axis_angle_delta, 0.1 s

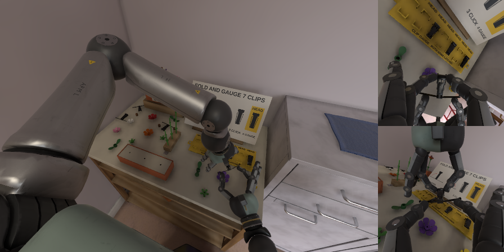R 449 -9 891, 83 55 4, 49 -76 43, 51, tips 0 -35 145, 23 101 131, 0 34 146, -23 103 129. L 496 33 909, 42 -15 -90, 51 -78 37, 16, tips 0 19 144, 23 -85 142, 0 -15 146, -23 -80 145. Base. Head 23 44. Camera 130 31 1417, 66 28 -70, 39 -92 0

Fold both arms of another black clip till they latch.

right position: 1.1 0.7 0.1; rotation: -0.93 0.36 -0.04 0.1; gripper: 4.9; thumb: 0.0 0.1 0.0; index: 0.0 0.2 -0.2; middle: 0.0 -0.2 0.0; ring: 0.0 0.0 0.0
left position: 0.0 0.0 0.0; gripper: 0.1; thumb: 0.0 -1.1 -0.4; index: 0.0 -0.3 -0.2; middle: 0.0 1.5 -0.6; ring: 0.0 0.0 0.0
base: 0.0 0.0 0.0
